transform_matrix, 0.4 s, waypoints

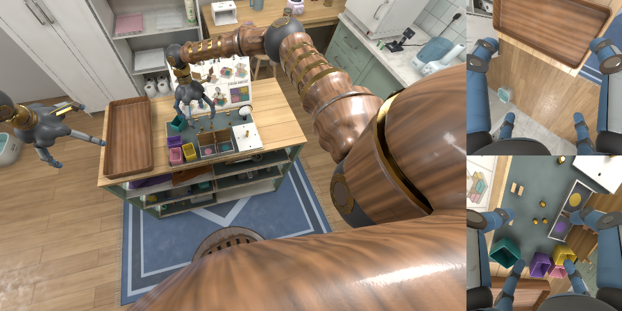R 713 -114 993, -22 -4 -97, -84 52 17, 133, tips 0 -80 179, 72 0 179, 0 72 179, -72 0 179. L 664 353 1161, 40 3 -91, -52 -82 -26, 195, tips 0 110 179, 110 0 179, 0 -110 179, -110 0 179. Camera 64 -23 1728, 44 -19 -88, -40 -91 0
right matrix: -0.496 -0.839 -0.222 0.713 -0.855 0.516 -0.041 -0.114 0.150 0.170 -0.974 0.993; gripper: 0.133; thumb: 0.000 -0.080 0.179; index: 0.072 0.000 0.179; middle: 0.000 0.072 0.179; ring: -0.072 0.000 0.179
left matrix: 0.753 -0.519 0.404 0.664 -0.578 -0.815 0.031 0.353 0.314 -0.258 -0.914 1.161; gripper: 0.195; thumb: 0.000 0.110 0.179; index: 0.110 0.000 0.179; middle: 0.000 -0.110 0.179; ring: -0.110 0.000 0.179

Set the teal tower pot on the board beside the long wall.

right matrix: -0.497 -0.842 -0.210 0.726 -0.855 0.517 -0.052 -0.118 0.152 0.153 -0.976 0.957; gripper: 0.102; thumb: 0.000 -0.065 0.179; index: 0.054 0.000 0.179; middle: 0.000 0.054 0.179; ring: -0.054 0.000 0.179
left matrix: 0.753 -0.519 0.405 0.664 -0.579 -0.815 0.031 0.353 0.314 -0.258 -0.914 1.161
